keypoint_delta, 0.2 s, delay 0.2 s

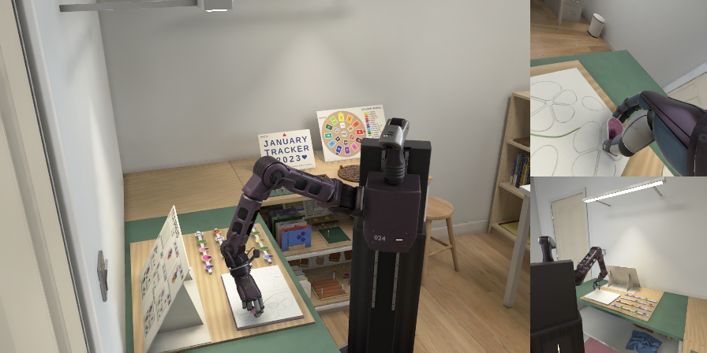R -61 967 1241, 1 100 9, 49 8 -87, 35, tips 13 14 105, 20 62 105, 5 62 105, -8 34 53, -18 34 48. Base. Camera 1819, -1 39 92, 100 3 0

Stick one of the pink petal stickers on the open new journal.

R499506499508501490494499516t500503500i500498500m500499499r500500501l500500500 B500500500
